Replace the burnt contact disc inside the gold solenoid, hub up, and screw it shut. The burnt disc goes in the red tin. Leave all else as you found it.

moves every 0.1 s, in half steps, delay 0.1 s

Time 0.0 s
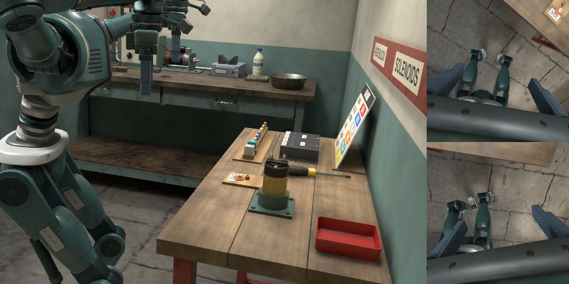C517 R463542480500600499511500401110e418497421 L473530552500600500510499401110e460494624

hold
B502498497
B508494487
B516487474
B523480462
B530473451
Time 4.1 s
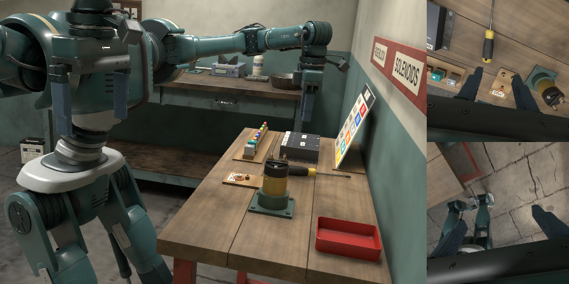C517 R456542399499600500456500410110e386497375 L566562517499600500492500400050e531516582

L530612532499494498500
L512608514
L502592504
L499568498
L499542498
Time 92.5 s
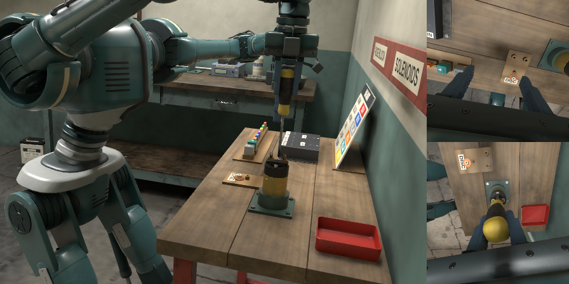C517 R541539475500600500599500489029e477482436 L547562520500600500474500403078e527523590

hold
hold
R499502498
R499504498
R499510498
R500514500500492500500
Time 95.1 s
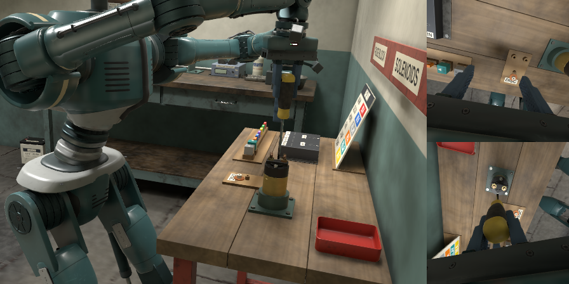C517 R541541476500600501404501473029e483495428 L547561520500600500474500403078e527523590

R499504498498390501500
R499504498499392498500
R499504498499390498500
R499504498500398500500
R500504500500432500500
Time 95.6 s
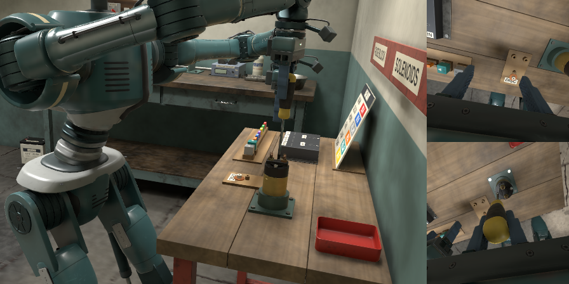C517 R540541476500600500468501405029e484499427 L547561520500600500474500403078e527523590

R500504500
hold
hold
R500498500
R500492500
R500488500
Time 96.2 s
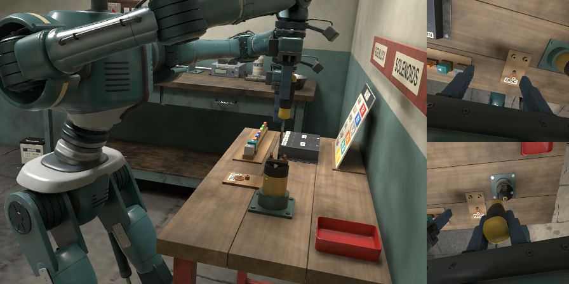C517 R540540476500600501489501401029e484500427 L547562520500600500474500403078e527523590

R499488503500506500500
R499492503500534500500
R501496502498568501500e495484507
R502498499501598502500
R501498502500612500500
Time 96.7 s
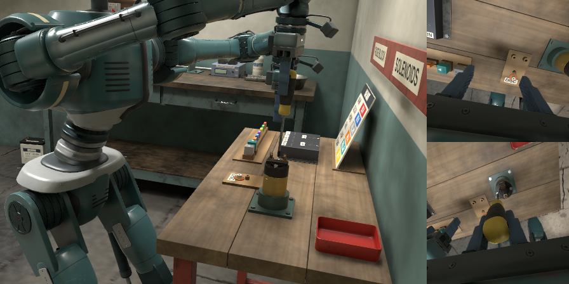C517 R540538476500600500457500410029e484497428 L547561520500600500474500403078e527523590

R500500500500620500500
R503500501500620500500
R503498501501622502500
R503498501501622502500
R502500499501622502500
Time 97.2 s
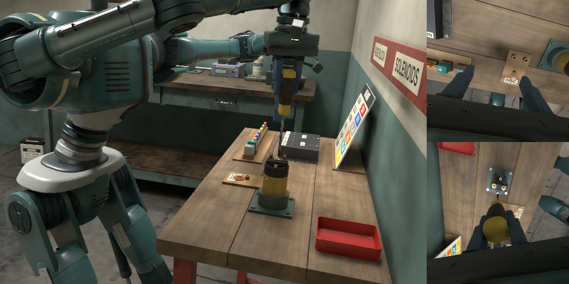C517 R541538476500600500400500494029e483494429 L547562520500600500474500403078e527523590

R501500497500622500500
R501500497500624500500e491480505
R502500499500622500500
R502498499500622500500
R501498497501622502500
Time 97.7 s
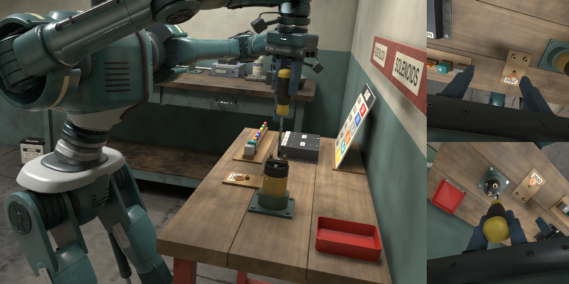C517 R541539476500600500450500587029e481491431 L547562520500600500474500403078e527523590

R500500496501620502500
R499500498501620502500
R497498499500620500500
R499498498500622500500e489476510
R499500498501622502500
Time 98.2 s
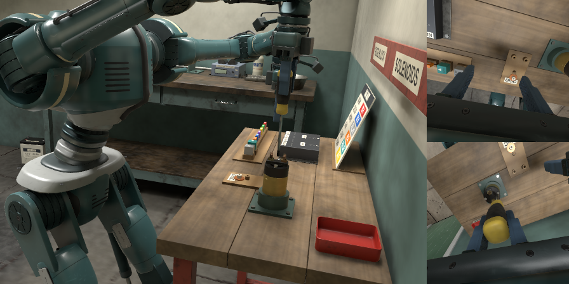C517 R541538475500600500553500585029e479487432 L547562520500600500474500403078e527523590

R497500499501620502500
R498500501501608502500
R498500501500592500500
R500498500500572500500
R499500498500552500500
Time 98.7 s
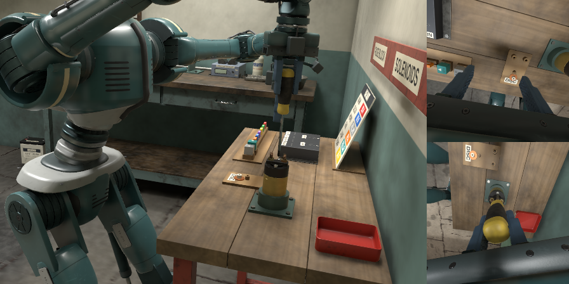C517 R541539475500600500600500506029e477482435 L547562520500600500474500403078e527523590

R500500500501528502500
R500500500500510500500
R500498500500502500500
hold
hold
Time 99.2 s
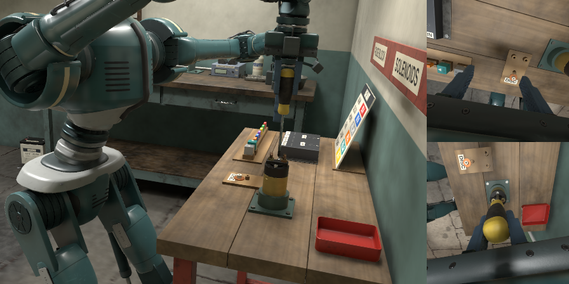C517 R541539475500600500599500488029e477481435 L547562520500600500474500403078e527523590

R500502500
R500506500
R500512500
R500514500500492500500
R500510500500456500500
R500504500500418500500
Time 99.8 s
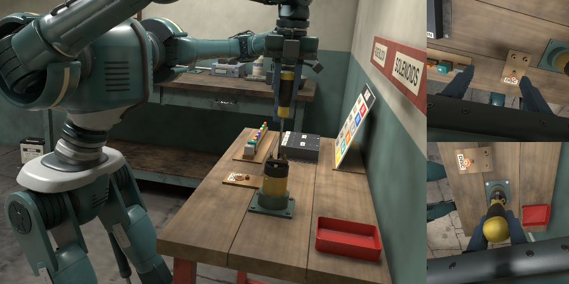C517 R541541475500600500600500490029e477482435 L547562520500600500474500403078e527523590

R502502499500396500500
R501502502500390500500
R501502502500390500500
R501502502500390500500e506514495
R500502500500392500500
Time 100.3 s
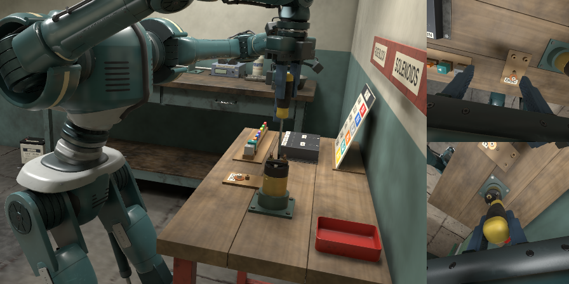C517 R541541475500600500572500570029e479486432 L547562520500600500474500403078e527523590

R498502501500390500500
R498502501498390501500
R498502501498392501500
R498502501498390501500
R498502501498388501500
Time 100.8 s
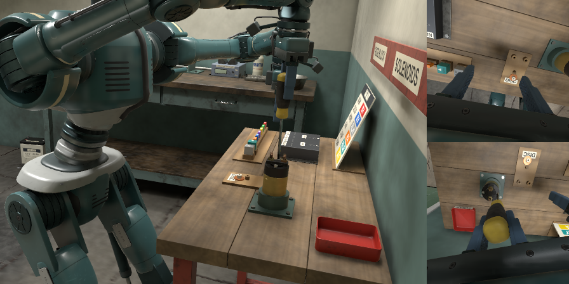C517 R541541476500600501483500599029e481490430 L547562520500600500474500403078e527523590

R498502501498392501500
R498502501498392501500
R497502499498390501500
R497502499500390500500
R497502499500392500500
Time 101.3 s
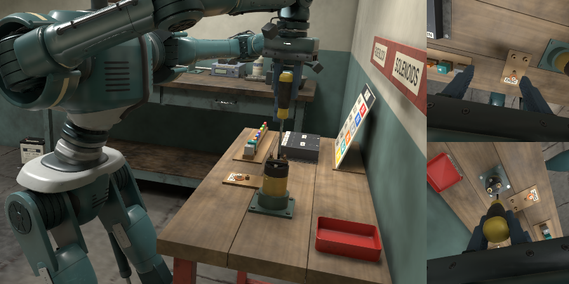C517 R541541476500600501408500540029e483494429 L547562520500600500474500403078e527523590

R497502499497390499500e502506499
R497502499497392499500
R499502498498392501500
R499502498498390501500
R499502498499390498500
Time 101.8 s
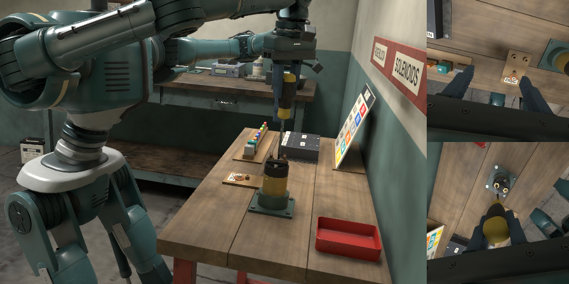C517 R541540476500600501416500446029e483497428 L547562520500600500474500403078e527523590

R499502498499390498500
R499502498499396498500
R500502500500434500500
R500502500500472500500
hold
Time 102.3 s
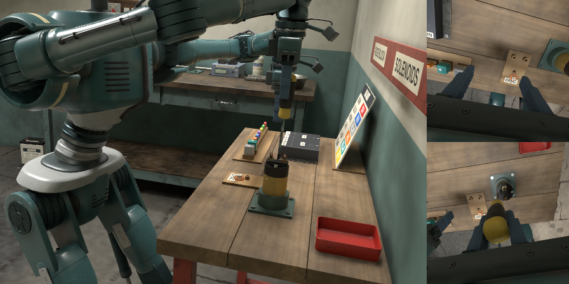C517 R540540476500600501486501401029e484499427 L547562520500600500474500403078e527523590

hold
R500496500
R500490500
R500486500
R499490503500506500500
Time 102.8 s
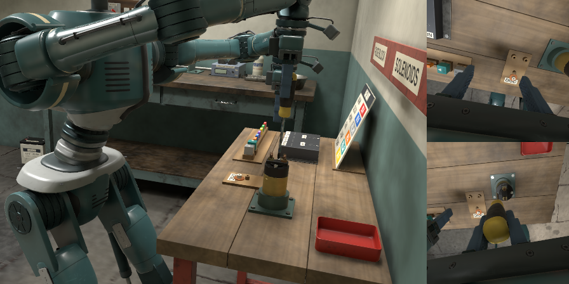C517 R540539476500600501489501401029e484499427 L547562520500600500474500403078e527523590

R501492502500536500500
R501494502500570500500
R501496502500598500500
R501500502501612502500e494484505
R503500501501620502500
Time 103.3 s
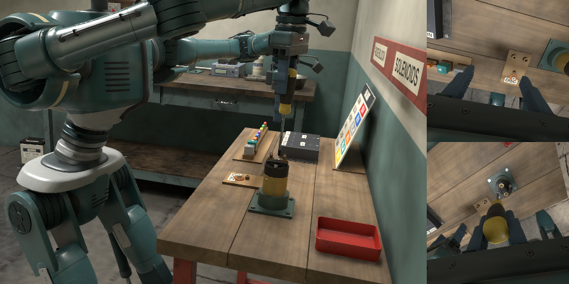C517 R540538476500600500440500420029e484497428 L547562520500600500474500403078e527523590

R503500501501622502500
R502500499500622500500
R502500499500624500500
R502498499501622502500
R500498500501620502500
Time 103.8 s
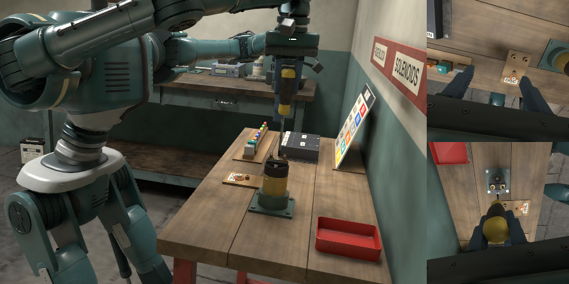C517 R541538476500600500401500517029e482494430 L547561520500600500474500403078e527523590

R502500499500622500500
R501500497500622500500
R501498497501620502500e492480506
R501498497501622502500
R499498498501622502500
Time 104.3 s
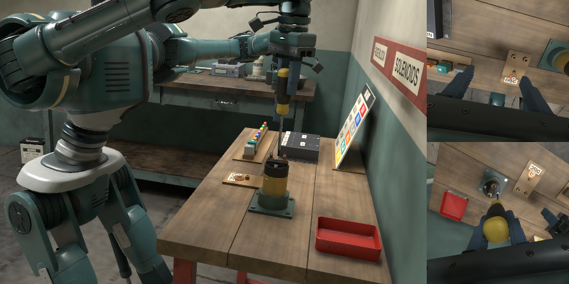C517 R541538476500600501469499595029e481490431 L547561520500600500474500403078e527523590

R499500498500622500500
R499500498500622500500
R499500498501620502500
R499500498501622502500
R499498498501620502500
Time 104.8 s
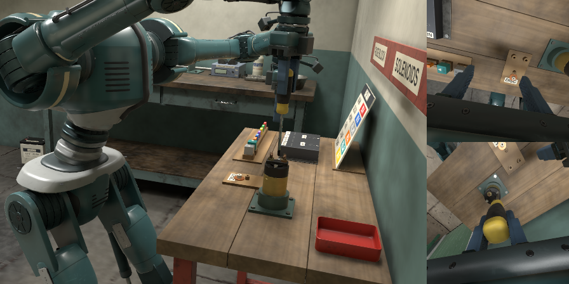C517 R541538475500600500570500571029e479486432 L547562520500600500474500403078e527523590

R498500501501606502500e489480514
R498500501501592502500
R498500501500570500500
R498498501500552500500
R499498498500528500500
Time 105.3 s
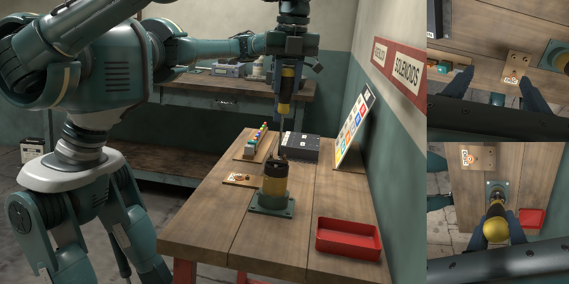C517 R541538475500600500600500497029e477482435 L547562520500600500474500403078e527523590

hold
R500500500500502500500
R500500500
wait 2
R502502499
R502506499
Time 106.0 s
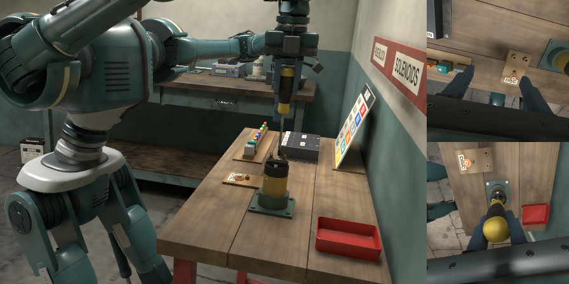C517 R541538475500600500599500488029e476481436 L547562520500600500474500403078e527523590

R500512500
R500516500500492500500
R500510500500456500500
R502504499500418500500
R502502499500396500500
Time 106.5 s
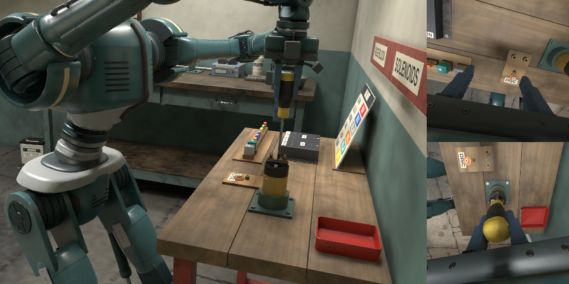C517 R541541475500600500600500501029e477482435 L547562520500600500474500403078e527523590

R502502499499392498500
R500502500499392498500
R500502500499390498500
R501502502498390501500
R501502502498392501500
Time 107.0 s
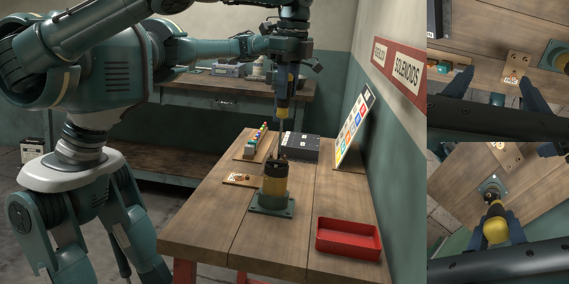C517 R541541475500600501557499582029e479487431 L547562520500600500474500403078e527523590

R500502500497390499500
R498502501499390498500
R500502500497390499500
R500502500497390499500e504510500
R500504500497392499500
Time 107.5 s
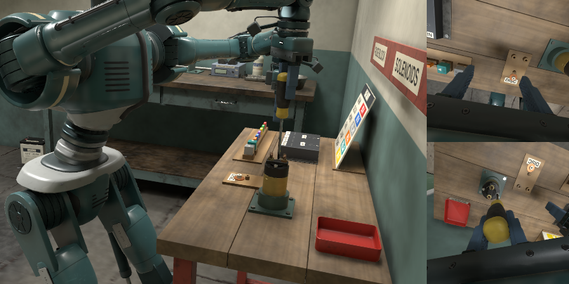C517 R541540476500600501463499593029e482491430 L547562520500600500474500403078e527523590

R497504499497390499500
R499504498497392499500
R499504498497392499500
R499504498497392499500
R497504499497390499500
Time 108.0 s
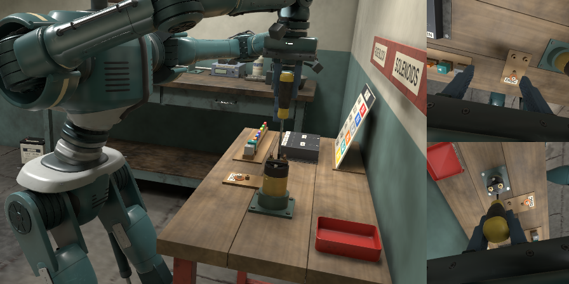C517 R541540476500600501402500522029e483495429 L547561520500600500474500403078e527523590

R499504498497392499500
R499504498499392498500
R499504498500390500500
R499504498497390499500
R500504500497388499500
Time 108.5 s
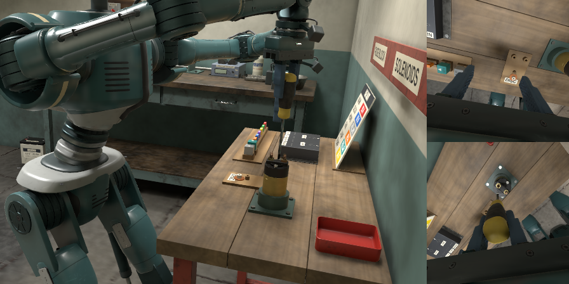C517 R540540476500600501427501431029e484498427 L547561520500600500474500403078e527523590

R500504500499398498500e502504499
R500504500500434500500
R500504500
hold
hold
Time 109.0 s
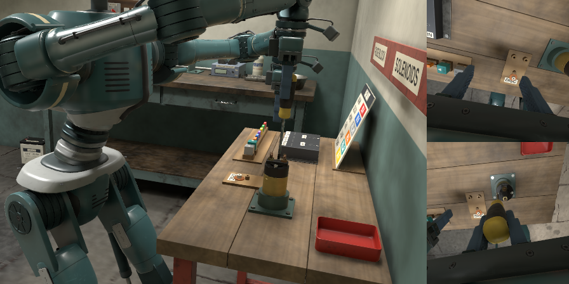C517 R540540476500600500488500401029e484499427 L547562520500600500474500403078e527523590

R500498500
R500492500
R501484502500500500500
R499478503
R498468501
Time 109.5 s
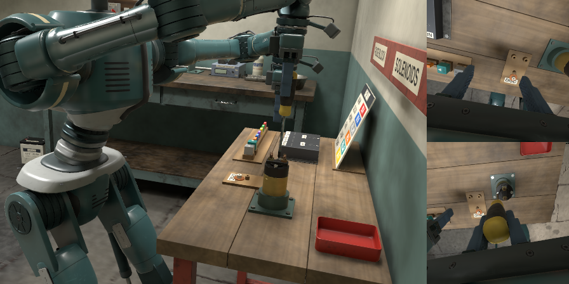C517 R541538476500600500489500401029e484498428 L547562520500600500474500403078e527523590

R497460495
R491454469
R479458437
R469478404
R464500386 L498500496
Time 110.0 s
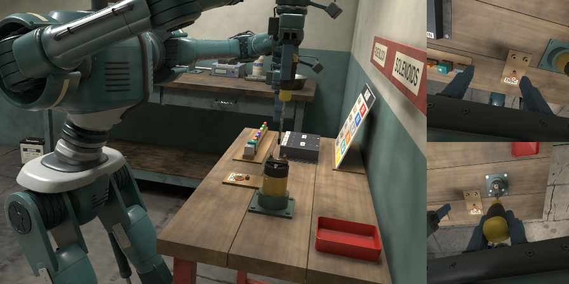C517 R538528467500600500488500401029e481494424 L547562520500600500474500403078e527523590

R462512382e452502394 L497500486500504500500
R462512382e442492404 L496502471500508500500
R461512381e436496411 L492504450500512500500
R461512381e438510419 L488504432500516500500
R462512382e439516426 L486504415500520500500
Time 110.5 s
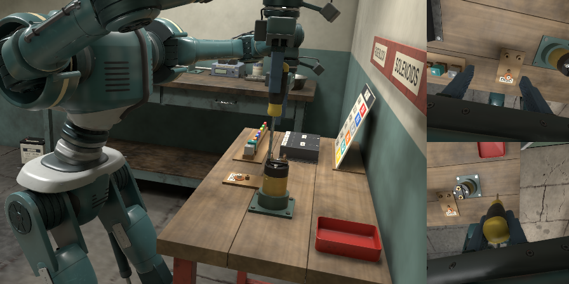C517 R528531437500600501488501401029e468494398 L546562512500600500468500405078e530523585

R462512382 L485504404500524500500
R462512382 L482506399500526500500
R462512387 L482508399500524500500
R468510402 L484506407498522501500
R472508420 L486504415497522499500
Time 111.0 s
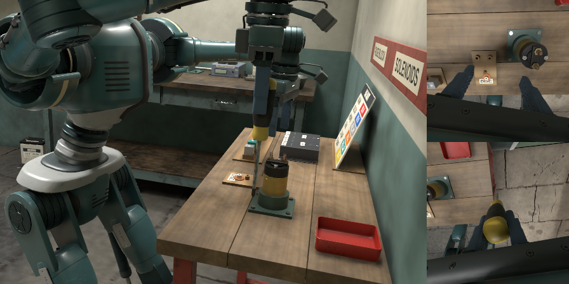C517 R518534406500600501488501401029e452499381 L542563487499600501449501414078e539523563

R482506444 L489504429499518498500
R488502463 L490502442500514500500
R495500482 L494502458500510500500
L495502473497508499500
L498500487
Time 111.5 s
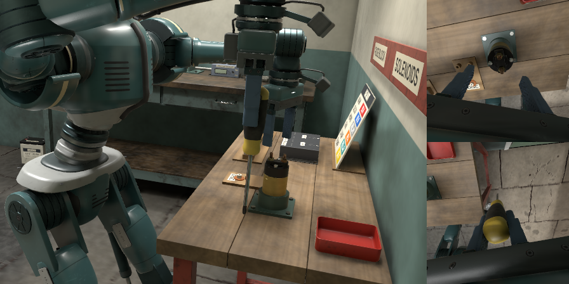C517 R514536395500600501488501401029e445502376 L539564471500600501438501422078e541523546

hold
L500500500
hold
L500502500
L503508501
L504518500
R500500500 L506530499
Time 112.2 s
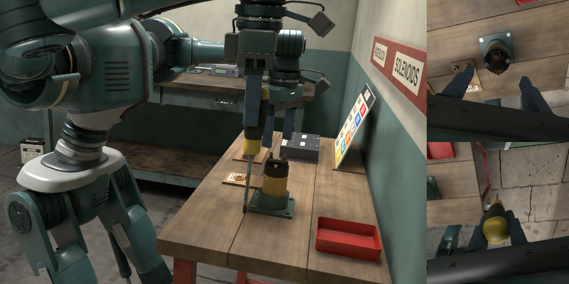C517 R515536395500600500488500401029e445502376 L539565470500600500437500423078e541523545

L506542499
L506550499
L504552498
L502546499
L500536500
